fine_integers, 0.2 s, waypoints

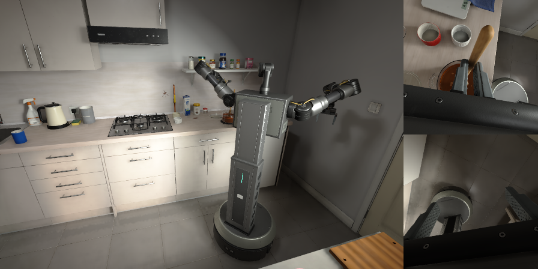R 564 -387 1077, 0 0 -100, 0 -100 0, 110. L 478 455 1190, 52 -42 -74, -62 -78 1, 11. Base. Camera -1308 -430 1618, 75 53 -40, 58 -81 1
56433,-38658,107719,31416,-4,-19,11000,47770,45459,118966,25758,-8921,9897,1087,0,0,0

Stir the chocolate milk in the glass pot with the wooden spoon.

56398,-38672,107731,31417,-5,-13,11000,47691,45495,116349,25769,-8923,9890,0,-28,0,-2
